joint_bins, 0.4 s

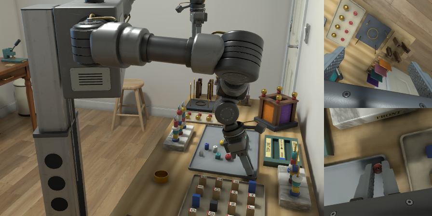R joints 91 27 -124 110 -63 -34 12, 529 -250 29, 39 -14 -91, -34 -94 0, 15. L joints -32 135 40 116 -70 32 149, 447 380 333, 0 0 -100, 0 100 0, 110. Torso joints 747. Camera 200 -1146 592, 6 93 -36, 100 -6 0

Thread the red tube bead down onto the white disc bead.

151 141 130 135 123 146 120 23 128 128 128 128 128 128 128 255 128
